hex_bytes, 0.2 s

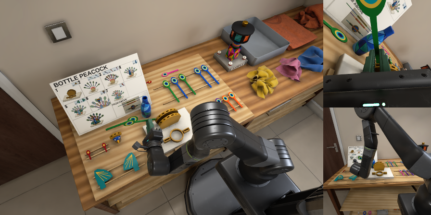R -46 820 431, -19 17 97, 44 -87 24, 9. Base. Camera 944, 1 85 53, 100 -2 0

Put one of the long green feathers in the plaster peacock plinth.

7F47FA801800800800FFF800800800
